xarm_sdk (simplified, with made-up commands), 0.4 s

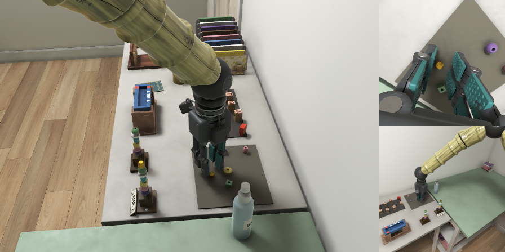R 822 -395 48, 0 0 -100, 96 -27 0, 26. Base. Camera 331 -836 691, 54 56 -63, 70 -71 -2
arm.set_servo_cartesian([821.8, -394.6, 47.9, -179.8, -0.2, 74.3])
arm.set_gripper_position(201)
base.move(0.0, 0.0, 0.0)

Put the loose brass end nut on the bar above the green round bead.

arm.set_servo_cartesian([821.1, -394.9, 30.3, -179.9, -0.2, 74.3])
